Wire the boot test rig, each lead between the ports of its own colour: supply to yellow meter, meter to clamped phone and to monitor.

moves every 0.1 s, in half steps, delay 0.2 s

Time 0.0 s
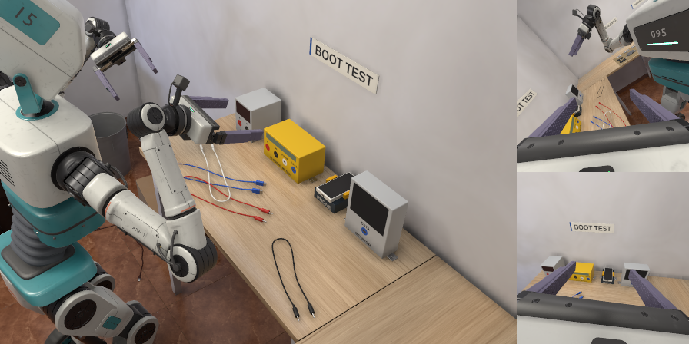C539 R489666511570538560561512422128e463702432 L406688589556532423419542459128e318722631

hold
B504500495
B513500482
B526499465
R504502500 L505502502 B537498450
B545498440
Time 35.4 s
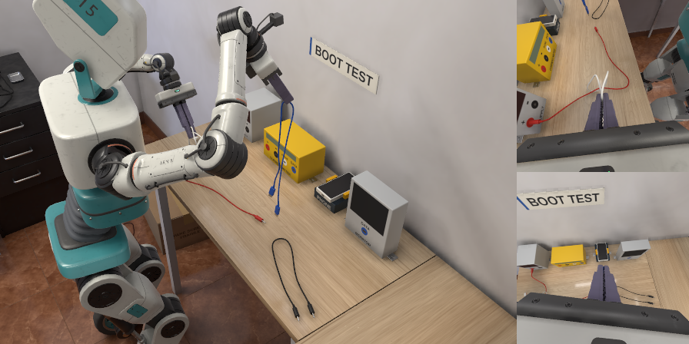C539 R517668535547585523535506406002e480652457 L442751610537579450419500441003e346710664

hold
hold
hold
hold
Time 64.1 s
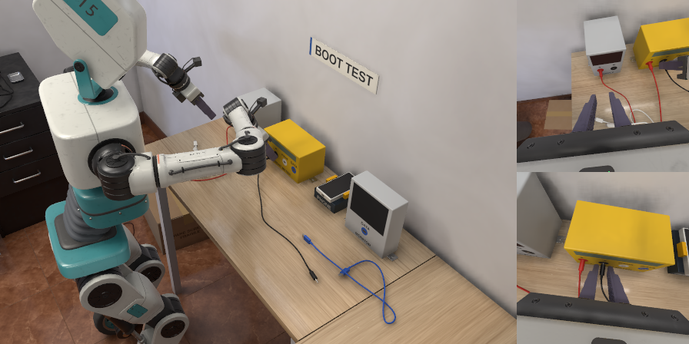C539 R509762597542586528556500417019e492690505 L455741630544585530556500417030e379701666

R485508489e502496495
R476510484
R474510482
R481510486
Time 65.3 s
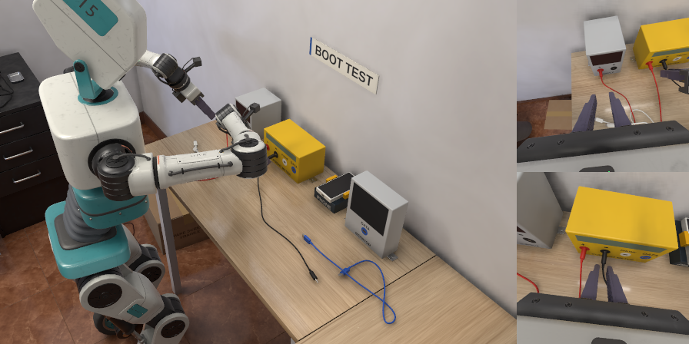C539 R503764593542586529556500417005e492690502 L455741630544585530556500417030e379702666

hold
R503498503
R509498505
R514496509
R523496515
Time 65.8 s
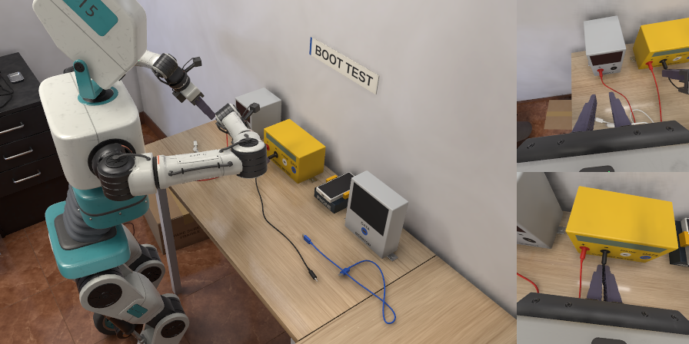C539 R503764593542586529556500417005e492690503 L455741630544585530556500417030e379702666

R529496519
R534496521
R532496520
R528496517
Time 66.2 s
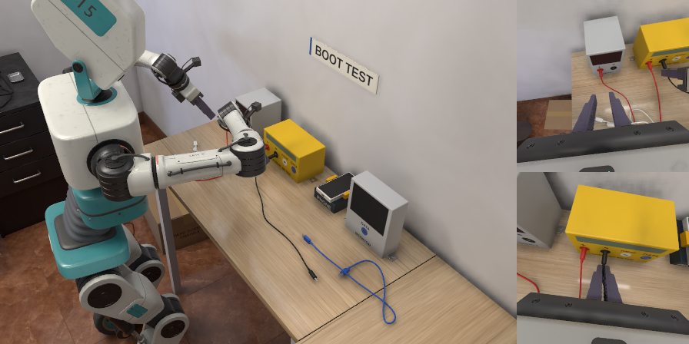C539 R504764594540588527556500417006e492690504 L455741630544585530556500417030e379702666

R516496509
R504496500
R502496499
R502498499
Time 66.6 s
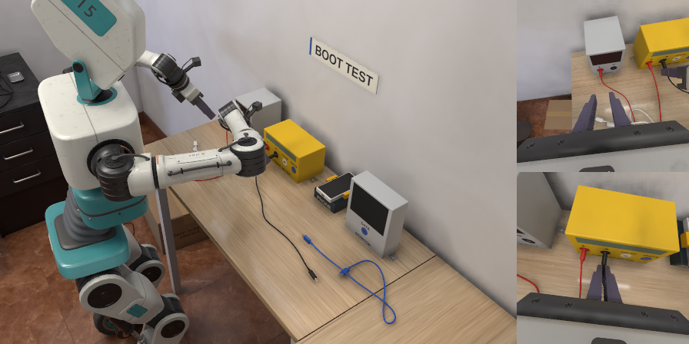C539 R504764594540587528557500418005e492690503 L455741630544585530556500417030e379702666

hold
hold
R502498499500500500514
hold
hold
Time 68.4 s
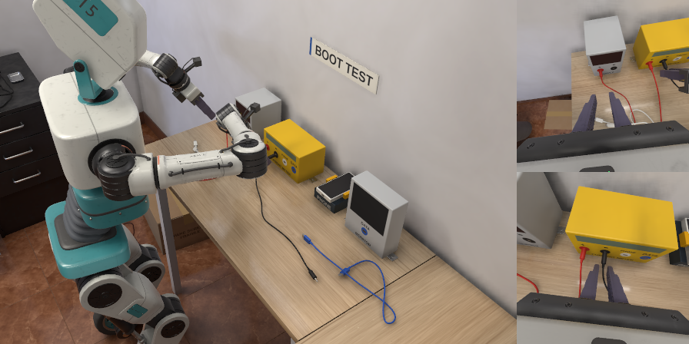C539 R503764593542586529557500417007e492690502 L455741630544585530556500417030e379702666

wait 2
R501498502
R504498505
R509496507
R518496512
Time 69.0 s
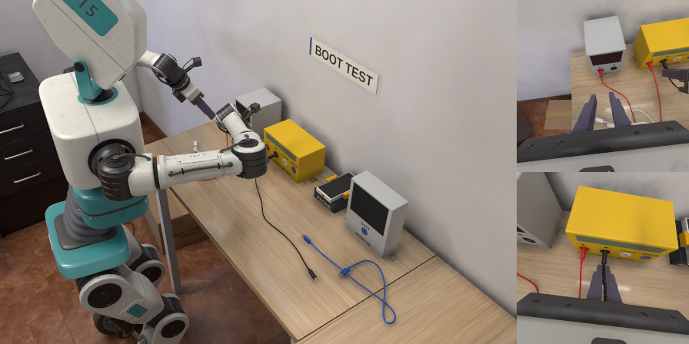C539 R503764593541587528556500417005e492690503 L455741630544585530556500417030e379702666

R526496516
R532494520
R536494520504502494500
hold
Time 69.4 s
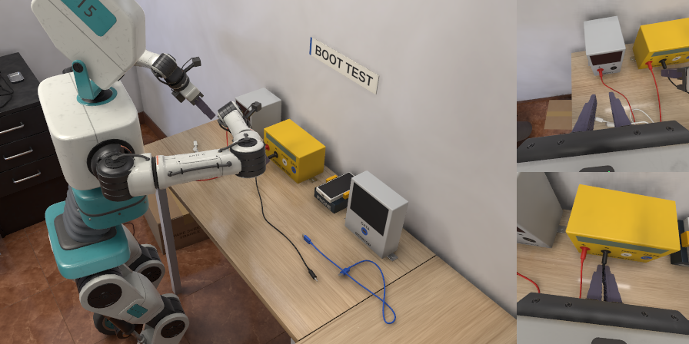C539 R504764594540588527557500418005e492690504 L455741630544585530556500417030e379702666

R518496508
R504498499
R498498494e503494490
R496498495e501490497
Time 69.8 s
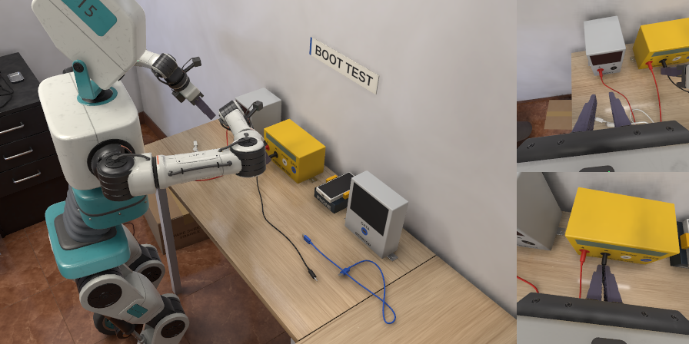C539 R504764594541587528556500417005e492691503 L455741630544585530556500417030e379702666

Re500496500
hold
hold
R494498496500500500525
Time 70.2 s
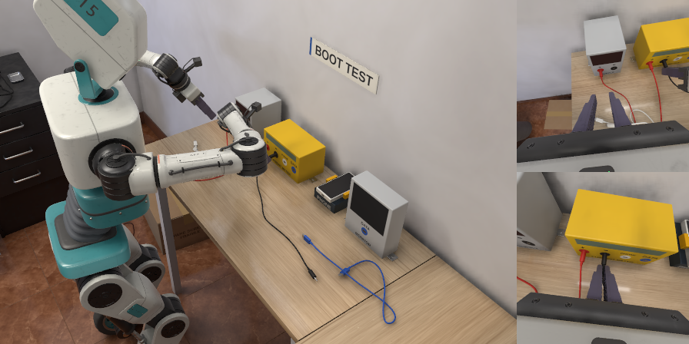C539 R505764594542586529556500417005e492690503 L455741630544585529556500417030e379702666

hold
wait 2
R499498498
hold
R497494499
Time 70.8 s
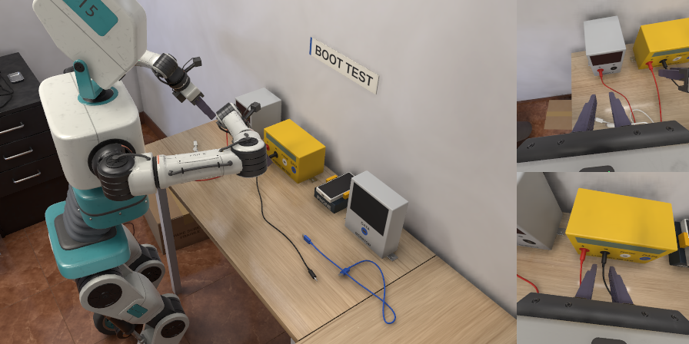C539 R504764593542586529556500417030e492690503 L455741630544585530556500417030e379702666

R489480494
R488470481500504500500
R492466462500512500500
R499472444500522500497
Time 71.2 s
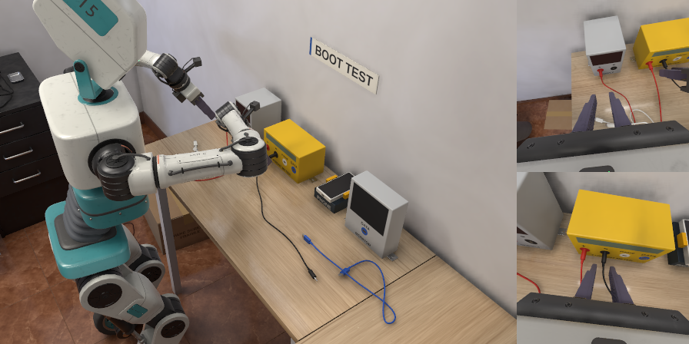C539 R502761593542586529556500417030e493688501 L455741630544585529556500417030e379702666

R511486431500532500500
R519496424498536501500
R522500420498538501500e503492471
R522500420498538501500
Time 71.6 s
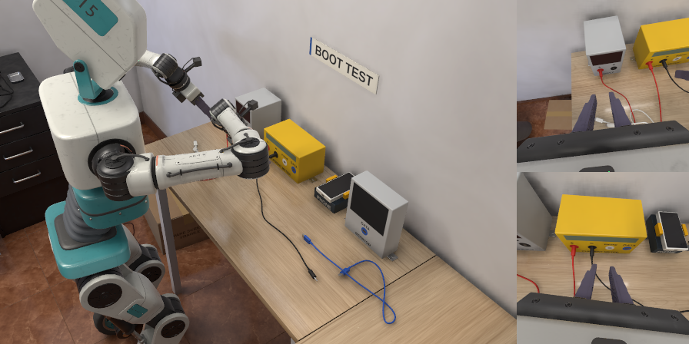C539 R504756580547586521540501408030e494686494 L455741630544585529556500417030e379702666

R520502421499538498500
R520504419497538499500
R520500419498540501500
R520500419500540500500
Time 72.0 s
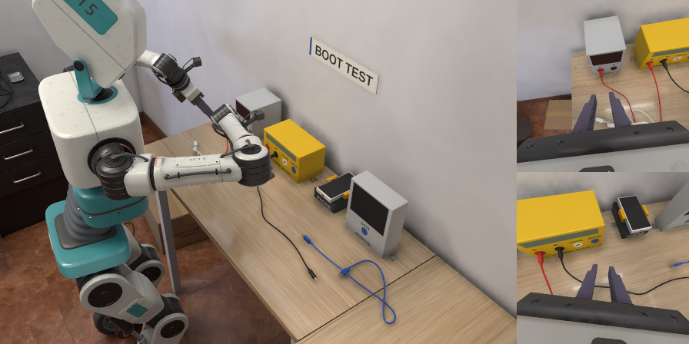C539 R508756562551586507512501401027e495685486 L455741630544585529556500417030e379701666

R520500421500538500500
R520500421498538501500e498496462
R518500422497538499500e497492465
R518500420499538498500 Le502498499
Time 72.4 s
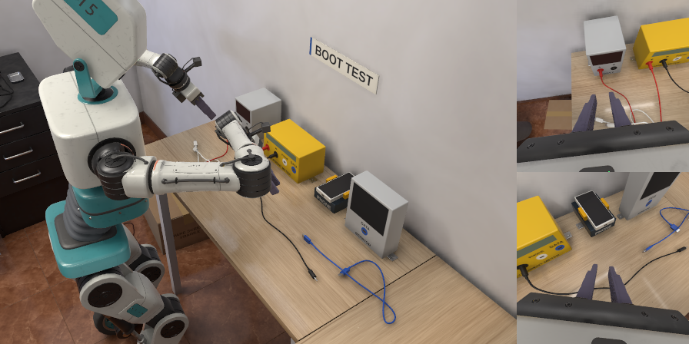C539 R512756545550586492483501401027e494686477 L455741630544585529556500417030e379701666

R518498420500538500500
R518498420498538501500
R517502422498538501500
R517500422500538500500
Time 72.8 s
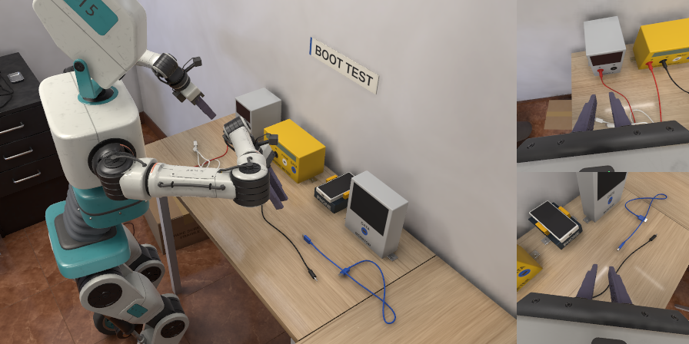C539 R516756527546586478456501410027e493685468 L455741630544585530556500417030e379701666

R516500421500538500500
R516500421497538499500
R515500423497538499500
R515500423500538500500
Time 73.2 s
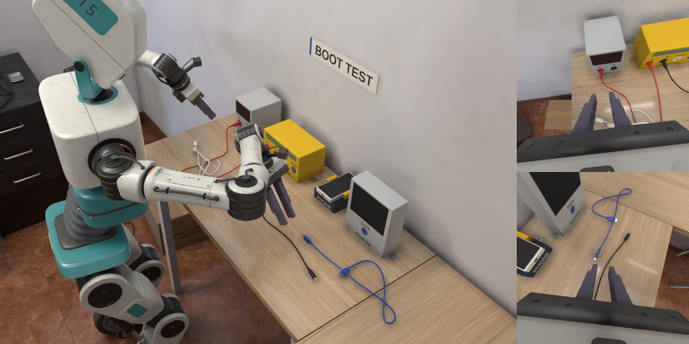C539 R520756510538586465432500427027e491686458 L455741630544585529556500417030e379701666

R515500423500538500500
R515500423498538501500
R515500425498538501500
R514506426499536498500
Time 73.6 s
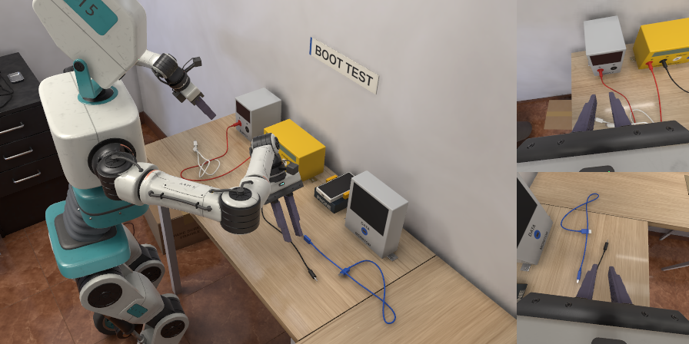C539 R523756493526586456414500449027e487687450 L455741630544585529556500417030e379701666

R511516431499534498500
R508524445500528500500
R508526465500518500500
R503522481499508498500
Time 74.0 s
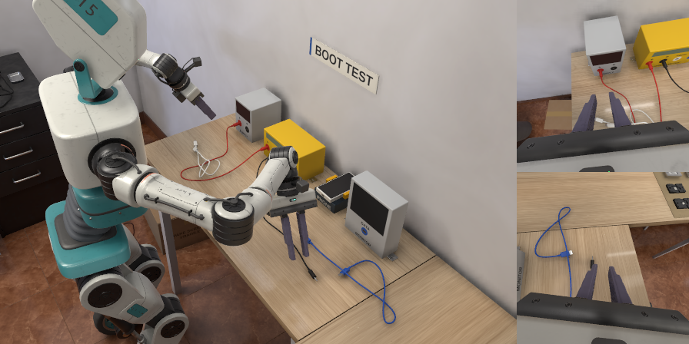C539 R526759478513586450403500474027e484689444 L455741630544585529556500417030e379701666

hold
hold
R500498500500500500500
hold
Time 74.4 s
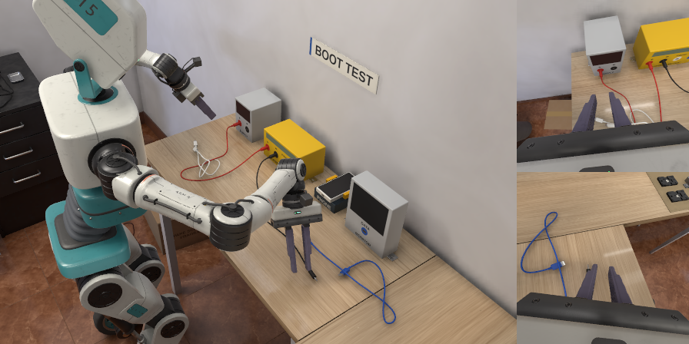C539 R526762474511585449402500480027e484690444 L455741630544585530556500417030e379701666

hold
hold
R506500510500494500500e505494507
R513500521500486500500e510492513
R518500534498476501500
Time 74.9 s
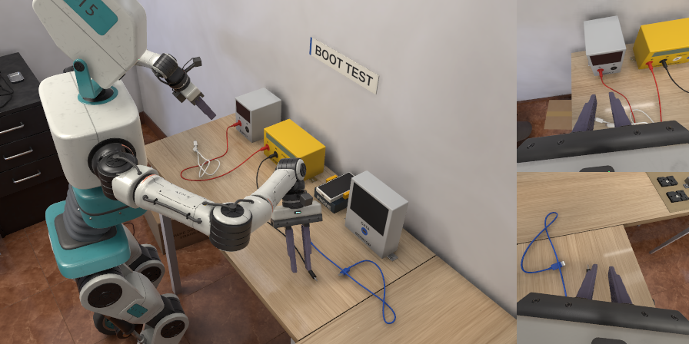C539 R527762475512586450402500478027e484690444 L455741630544585530556500417030e379701666

R523500541498470501500
R518500536500472500500
R514500525500480500500
R507500512
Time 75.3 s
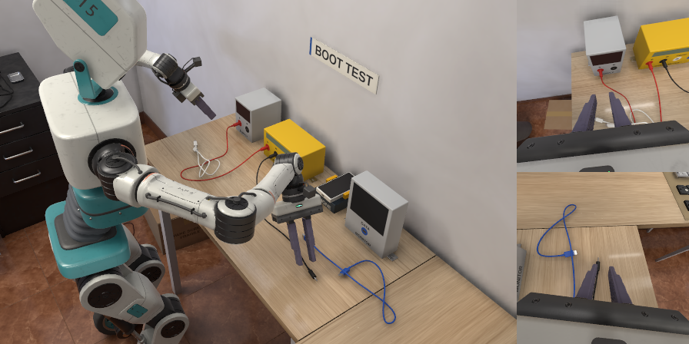C539 R531762482521585452408500460027e486689448 L455741630544585530556500417030e379701666

R501500504
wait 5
R499502498
hold
hold
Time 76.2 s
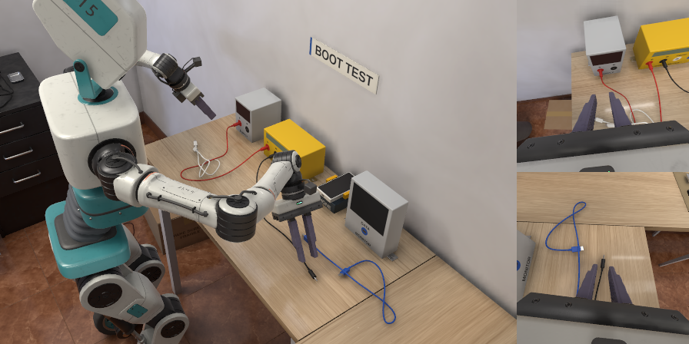C539 R532762484523585453410500456027e486689449 L455741630544585530556500417030e379701666

hold
R502510495
R506524487
R508536477
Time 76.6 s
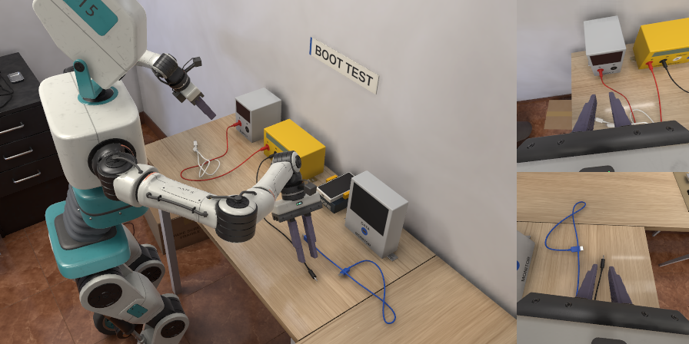C539 R532763483523585453410500456027e486689448 L455741630544585529556500417030e379701666

R510540477
R508532482
R504520490
R502510495
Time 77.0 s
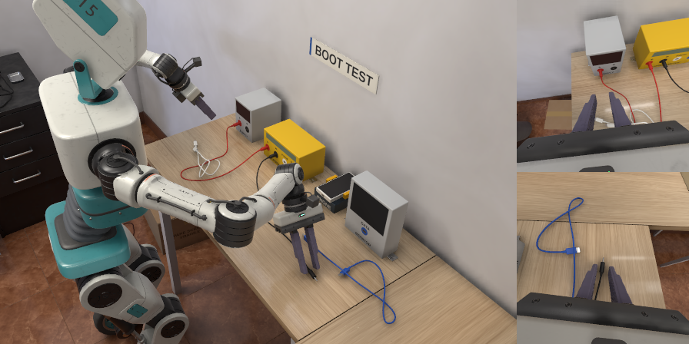C539 R534771479522585453410499456027e485692447 L455741630544585530556500417030e379701666

L500500500
hold
R501506497500502500473
hold
R501506497500500500500
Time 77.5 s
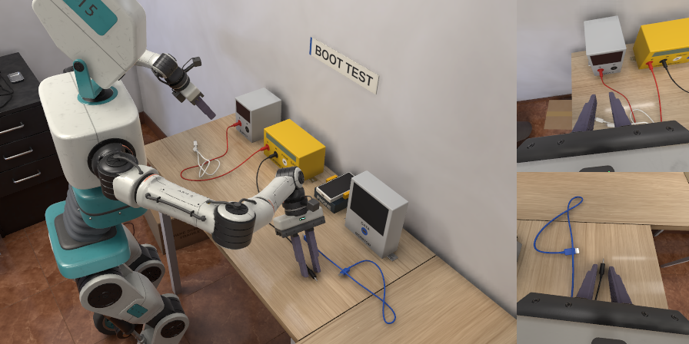C539 R534771479523585453410500457027e485692447 L455741630544585529556500417030e379701666

hold
R499504498
R500494500 L500502500496494501500
R498478507500498500500 L499504503491488504500
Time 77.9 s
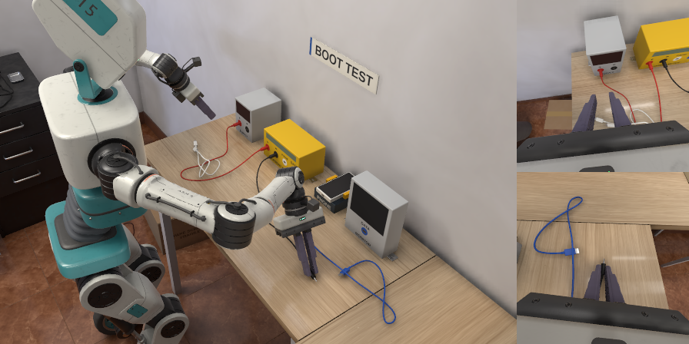C539 R534771479523585453410500457010e485692446 L455741630544585529556500417030e379701666

R491456525502492499500 L498508505485482506500
R484442545502486499500 L496512506480476508500
R480438559502480499500e507472512 L496514506476474510500e500502500
R476442570504478500500 L496514506476474510500e496498501
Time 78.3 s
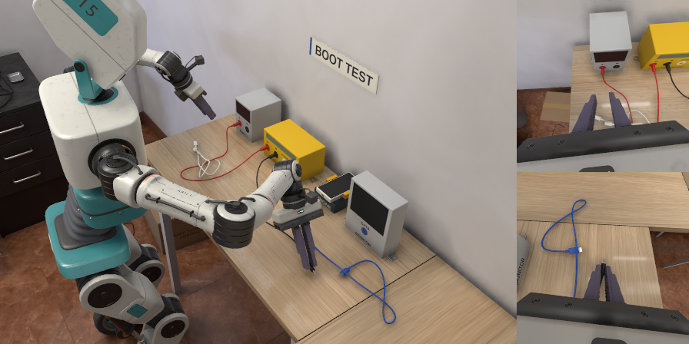C539 R532763484526586455413501451010e485690446 L455743631536590525567494426030e380702666

R470458583504474500500 L496512506475472508500e497502499
R467478591504470499500 L495510504475472508500
R465492598506468498500 L497512503476472510500
R463500603506468500500 L497512503478472509500
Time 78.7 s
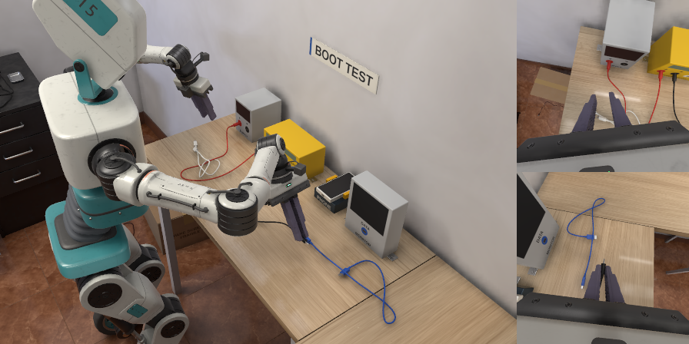C539 R526754501535586464424503435010e488685453 L454746632526596514581487443030e379702666

R460502606506468500500 L497512503478472509500
R460502606506468500500 L498512505475474508500
R460502606506468500500e515496565 L497510503475474508500
R462502605506466500500e511492567 L497510503478472509500
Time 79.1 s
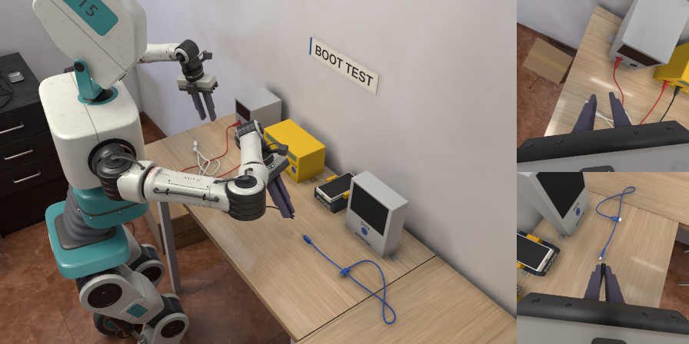C539 R518754524543587477442507419010e492686465 L453748633518598501592484464030e378704666

R460500604506466500500 L499510503478472509500
R460500604506466500500 L499510503475472508500
R460500606506468500500 L499508503475472508500
R460502606508468499500 L499508503476474510500
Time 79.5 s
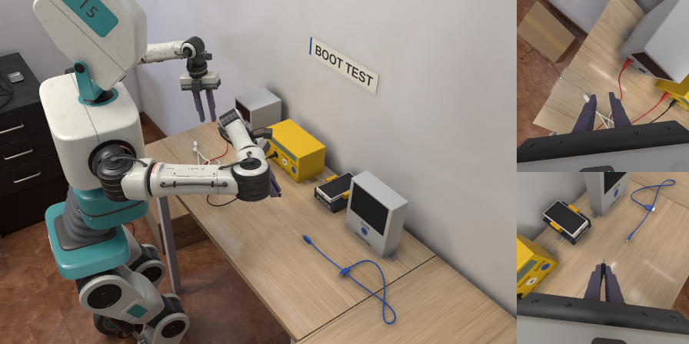C539 R509754547548588492464511407010e494685480 L453750633512598486598486487030e376706666

R458502605507466497500 L500510504476474510500
R458502605506466498500e495500562 L500508504478472509500
R458500605506466500500e489498569 L499508503477472507500
R458500605506466500500e488500561 L501508502477474507500
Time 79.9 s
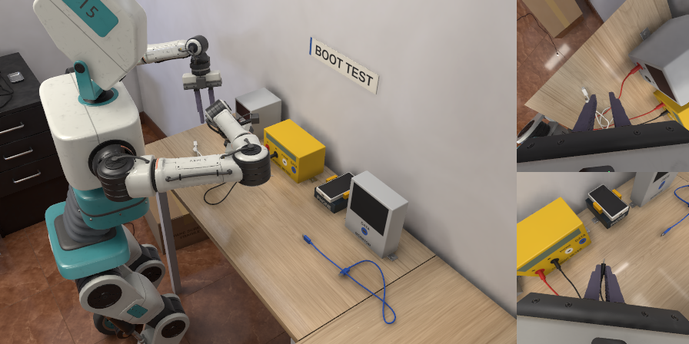C539 R500754570549587507488515402010e494686495 L453752634510595471599493509030e374707666

R456502606508466499500 L501508502483480507500
R458502605508468499500 L501504502489486504500
R458498605508468499500 L501500502494494502500
R455498604506466498500 L498500501498498501500
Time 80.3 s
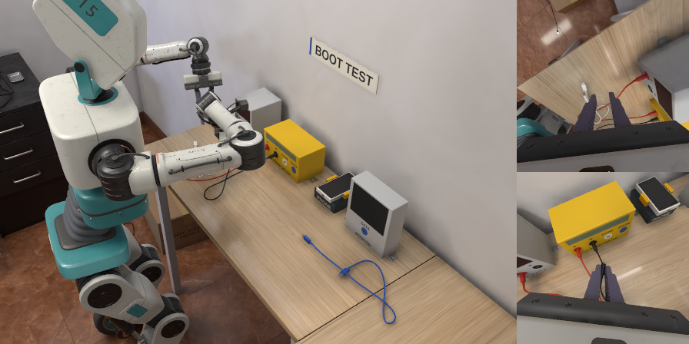C539 R491754593546586523512519403010e490687509 L453753635511591460597499525030e372708666

R456500606506466498500 L500500500
R455500604508466499500e472506554
R461506597508468499500e473506545
R470514587508470499500
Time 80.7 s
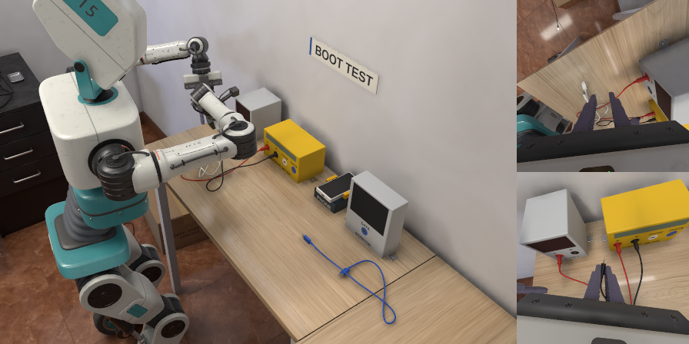C539 R481755616539584537536523410010e484689522 L453753635511591459596500526030e372708666

R488530563506474500500
R507538538504482499500
R514530520502490499500
R513514510
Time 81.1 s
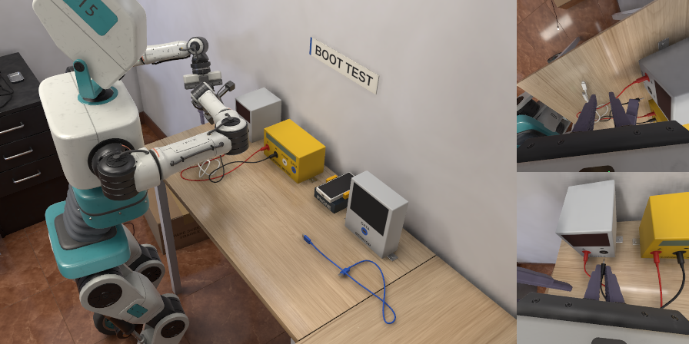C539 R478760630532583546553525419010e480693528 L453754635511591459597500526030e372708666

hold
hold
hold
hold
hold
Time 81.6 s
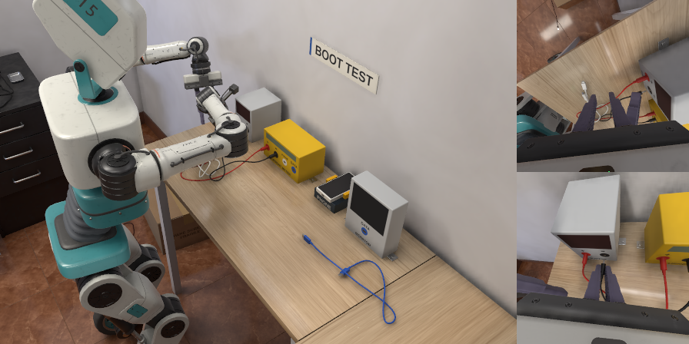C539 R479762631531582547554526420010e480695528 L453753635511591459597500526030e372708666

R503500503
R507498506
R509498507
R511498506
R512500508
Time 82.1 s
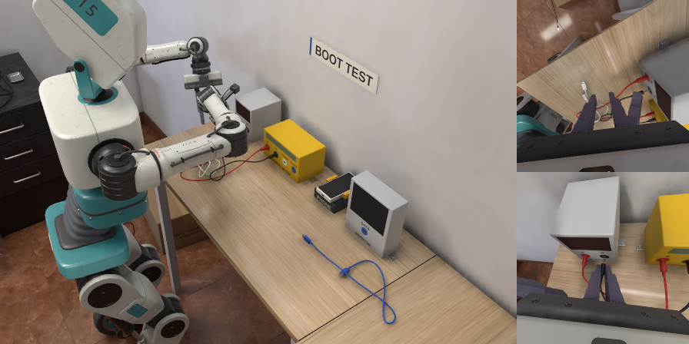C539 R480762632531582547554526420010e480695529 L453753635511591459597500526030e372708666

R515500511
R522500513
R529498519
R532496520
